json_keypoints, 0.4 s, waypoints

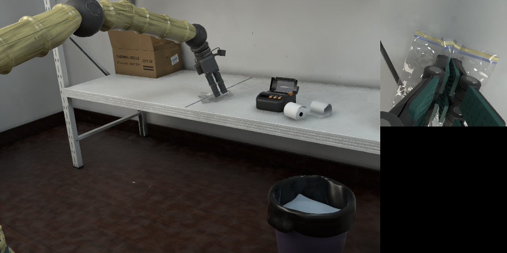R 1103 -244 451, 27 -23 -94, -67 -74 -1, 2. Camera -221 -1167 892, 73 60 -34, 61 -79 -7
{"arm": {"points": [1071.2, -216.7, 563.0, 1110.3, -236.3, 450.7, 1095.8, -252.4, 450.5]}}

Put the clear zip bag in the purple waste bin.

{"arm": {"points": [1034.1, -220.1, 638.5, 1072.7, -240.2, 526.2, 1059.4, -255.1, 526.1]}}
